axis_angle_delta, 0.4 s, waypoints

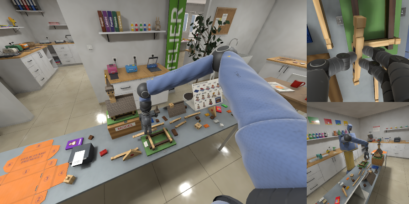R 641 -88 113, -3 0 -100, -100 2 3, 6, tips 0 -13 174, 15 18 178, -15 13 177. Base. Camera 142 -24 776, 77 -18 -61, -22 -97 0

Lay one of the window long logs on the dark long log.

position: 0.7 -9.2 -0.4; rotation: -0.04 0.02 1.00 10.1; gripper: 0.0; thumb: 0.0 2.1 -1.1; index: 0.0 -2.5 -1.1; middle: 0.0 -1.7 -0.8
base: 0.0 0.0 0.0
